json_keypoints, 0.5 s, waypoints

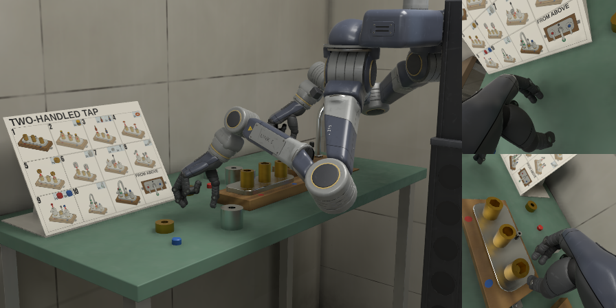R 408 33 128, 0 1 -100, 77 64 1, 26, tips 15 27 125, 24 67 125, 7 67 125, -10 41 66, -21 39 60. L 389 402 46, 0 0 -100, -86 -51 0, 59, tips 15 -10 124, 24 -83 125, 7 -84 125, -10 -40 66, -22 -39 59. Base. Camera -679 1492 487, 65 -73 -20, -75 -66 0
{"right": {"points": [408.3, 31.9, 248.3, 390.6, 18.9, 128.1, 425.6, 47.9, 128.4], "thumb": [14.9, 26.8, 124.6], "index": [24.0, 67.3, 125.2], "middle": [6.7, 67.3, 125.5], "ring": [-9.5, 40.7, 66.0], "little": [-21.0, 38.8, 59.8]}, "left": {"points": [389.2, 402.2, 165.5, 355.4, 381.7, 45.6, 422.9, 421.9, 45.4], "thumb": [15.1, -10.0, 124.1], "index": [23.7, -83.2, 125.1], "middle": [6.8, -83.8, 125.3], "ring": [-9.7, -40.1, 65.7], "little": [-21.5, -39.4, 59.3]}, "base": [0.0, 0.0, 0.000]}

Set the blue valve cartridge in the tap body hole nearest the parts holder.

{"right": {"points": [482.0, -116.5, 215.9, 460.4, -126.5, 95.9, 503.1, -105.9, 95.9], "thumb": [15.0, 25.7, 124.6], "index": [24.0, 68.3, 125.2], "middle": [6.7, 68.2, 125.5], "ring": [-9.6, 40.7, 65.5], "little": [-20.8, 38.7, 59.8]}, "left": {"points": [389.2, 400.9, 166.2, 355.5, 380.5, 46.2, 422.9, 420.7, 46.1], "thumb": [15.2, -10.0, 124.2], "index": [23.7, -83.3, 124.9], "middle": [6.8, -83.9, 125.3], "ring": [-9.7, -40.1, 65.6], "little": [-21.1, -39.1, 59.4]}}
